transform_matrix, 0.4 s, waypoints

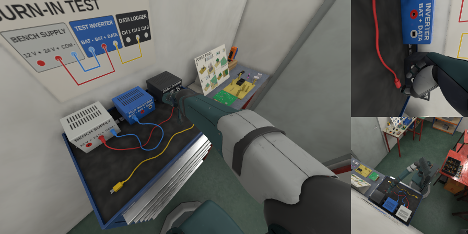R 252 626 1003, 60 30 -74, -44 90 0, 14, tips 15 27 125, 15 67 126, 6 43 74. Base. Head 55 50. Camera -16 236 1441, 37 53 -77, 82 -57 0
matrix: -0.666 -0.443 0.600 0.252 -0.330 0.897 0.296 0.626 -0.669 -0.001 -0.743 1.003; gripper: 0.014; thumb: 0.015 0.027 0.125; index: 0.015 0.067 0.126; middle: 0.006 0.043 0.074
base: 0.000 0.000 0.000
head: 0.960 0.871

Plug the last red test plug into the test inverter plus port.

matrix: -0.661 -0.433 0.614 0.266 -0.319 0.902 0.292 0.635 -0.680 -0.003 -0.734 0.972; gripper: 0.013; thumb: 0.015 0.027 0.124
head: 0.958 0.871
